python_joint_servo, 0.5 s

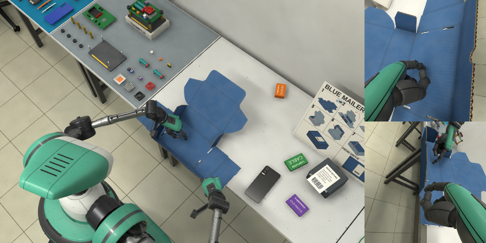R joints 42 89 -50 121 101 -38 -51, 432 -265 61, 23 -3 -97, 37 93 5, 0, tips 33 78 95, 29 110 121, 5 41 64, -10 38 59, -22 38 54. L joints 48 26 -43 96 49 -80 -6, 521 65 21, -11 12 -99, -65 75 16, 0, tips 33 -78 95, 29 -111 121, 5 -40 64, -10 -37 59, -22 -38 54. Torso joints 229. Base. Camera 21 -651 1699, 30 38 -87, 69 -72 -7
right.servo_j([0.726, 1.545, -0.878, 2.119, 1.761, -0.662, -0.887])
right.gripper.move(0.000)
right.move_thumb(0.033, 0.078, 0.095)
right.move_index(0.029, 0.110, 0.121)
right.move_middle(0.005, 0.041, 0.064)
right.move_ring(-0.010, 0.038, 0.059)
right.move_little(-0.022, 0.038, 0.054)
left.servo_j([0.833, 0.455, -0.748, 1.668, 0.850, -1.400, -0.100])
left.gripper.move(0.000)
left.move_thumb(0.033, -0.078, 0.095)
left.move_index(0.029, -0.111, 0.121)
left.move_middle(0.005, -0.040, 0.064)
left.move_ring(-0.010, -0.037, 0.059)
left.move_little(-0.022, -0.038, 0.054)
torso.move(0.229)
base.move(0.000, 0.000, 0.000)

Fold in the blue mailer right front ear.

right.servo_j([0.763, 1.376, -0.900, 2.081, 1.552, -0.756, -0.795])
right.move_index(0.030, 0.110, 0.121)
right.move_middle(0.006, 0.040, 0.065)
right.move_ring(-0.009, 0.037, 0.059)
right.move_little(-0.021, 0.038, 0.054)
left.servo_j([0.846, 0.442, -0.767, 1.639, 0.841, -1.423, -0.101])
left.move_thumb(0.034, -0.078, 0.094)
left.move_index(0.029, -0.109, 0.122)
